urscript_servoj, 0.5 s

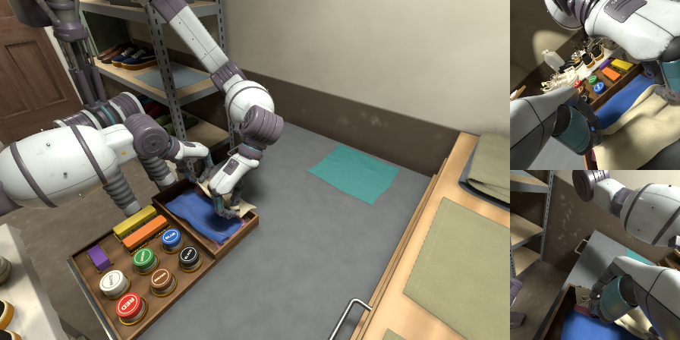R joints 33 45 -69 125 42 -53 -2, 334 2 84, -5 1 -100, 30 95 -1, 0, tips 23 51 152, 30 71 154, 6 68 153. L joints 34 23 -47 98 66 -76 -63, 502 -49 76, 6 -4 -100, 30 96 -2, 0, tips 23 -47 152, 31 -65 154, 7 -62 153. Torso joints 561. Base. Camera 804 -412 606, -39 66 -64, 87 50 -2
servoj([0.5697, 0.7890, -1.2041, 2.1873, 0.7311, -0.9329, -0.0284]) # right
rq_move(255) # right
set_thumb([0.023, 0.051, 0.152]) # right
set_index([0.030, 0.071, 0.154]) # right
set_middle([0.006, 0.068, 0.153]) # right
servoj([0.5950, 0.3991, -0.8264, 1.7042, 1.1440, -1.3300, -1.1015]) # left
rq_move(255) # left
set_thumb([0.023, -0.047, 0.152]) # left
set_index([0.031, -0.065, 0.154]) # left
set_middle([0.007, -0.062, 0.153]) # left
set_torso([0.561])
set_base([0.000, 0.000, 0.0000])

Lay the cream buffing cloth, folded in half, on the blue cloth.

servoj([0.4912, 0.8445, -1.1870, 2.1968, 0.6088, -0.8744, 0.0133]) # right
set_thumb([0.024, 0.067, 0.145]) # right
set_index([0.029, 0.057, 0.149]) # right
set_middle([0.006, 0.063, 0.151]) # right
servoj([0.6054, 0.3193, -0.8397, 1.5973, 1.2010, -1.3504, -1.1701]) # left
set_thumb([0.024, -0.065, 0.145]) # left
set_index([0.029, -0.051, 0.148]) # left
set_middle([0.007, -0.058, 0.151]) # left
set_base([0.000, 0.000, 0.0003])
